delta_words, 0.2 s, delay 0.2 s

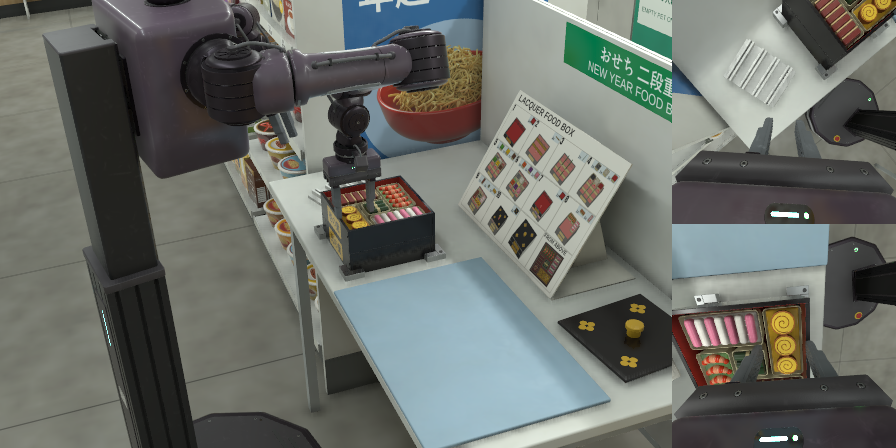R -15 860 1564, 0 100 0, -95 0 -31, 60. L -163 804 1834, 29 95 -15, -45 0 -89, 31. Base. Camera 980, -3 50 87, 100 6 0

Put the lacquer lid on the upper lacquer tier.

R right 26 up 30 near 28 tipnear 1 ccw 4 L right 0 B500500500
